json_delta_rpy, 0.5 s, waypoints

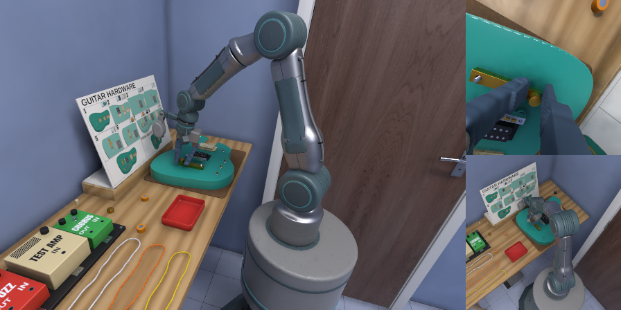R 508 -101 70, 18 4 -98, 95 26 19, 23. Base. Camera 58 654 575, 26 -84 -47, -94 -34 9

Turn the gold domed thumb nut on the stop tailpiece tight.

{"arm": {"position": {"x": 8.7, "y": -5.0, "z": 0.5}, "rotation": {"roll": 0.1, "pitch": 0.0, "yaw": 0.0}}, "base": {"forward": 0.0, "left": -0.1, "turn_left": 0.0}}
